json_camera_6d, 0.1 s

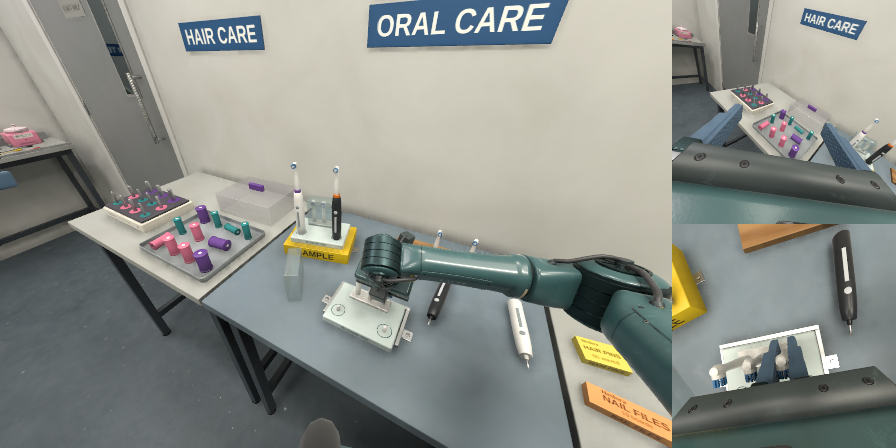R 119 158 570, 22 50 84, 88 27 -39, 12. L -484 -46 297, -16 -39 91, 98 -13 12, 110. Base. Head -3 34. Camera 522, 0 -83 -56
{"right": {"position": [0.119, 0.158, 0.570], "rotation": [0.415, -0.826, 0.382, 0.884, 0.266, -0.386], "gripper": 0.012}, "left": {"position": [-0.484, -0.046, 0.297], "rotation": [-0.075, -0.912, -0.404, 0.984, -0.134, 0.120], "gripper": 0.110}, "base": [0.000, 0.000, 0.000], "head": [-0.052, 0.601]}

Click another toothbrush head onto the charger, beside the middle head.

{"right": {"position": [0.119, 0.171, 0.580], "rotation": [0.415, -0.821, 0.391, 0.884, 0.264, -0.385], "gripper": 0.000}, "left": {"position": [-0.483, -0.047, 0.299], "rotation": [-0.075, -0.913, -0.402, 0.984, -0.134, 0.121], "gripper": 0.110}, "base": [0.000, 0.000, 0.001], "head": [-0.051, 0.601]}
